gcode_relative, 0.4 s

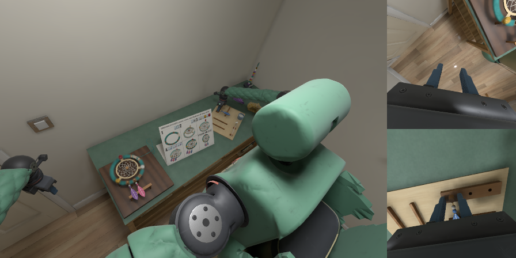R 740 -687 38, 0 0 -100, 43 -90 0, 28. L 585 593 286, 0 0 -100, -75 -66 0, 42. Base. Camera 62 371 1130, 43 -49 -76, -61 -78 16

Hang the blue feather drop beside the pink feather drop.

T1 G91 G1 X-0.5 Y0.1 Z0.8 A0.0 B0.0 C0.0 S0.4
T2 G91 G1 X-0.5 Y0.0 Z0.2
